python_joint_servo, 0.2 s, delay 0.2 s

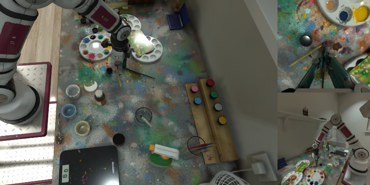R joints -16 33 8 115 -8 32 56, 760 178 17, 1 1 -100, 44 90 1, 6. Torso joints 290. Camera 734 -356 824, 10 43 -90, 99 -12 5
arm.servo_j([-0.277, 0.570, 0.141, 2.016, -0.135, 0.554, 0.970])
arm.gripper.move(0.006)
torso.move(0.290)

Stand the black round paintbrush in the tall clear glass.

arm.servo_j([-0.297, 0.548, 0.124, 1.946, -0.189, 0.693, 0.928])
arm.gripper.move(0.000)
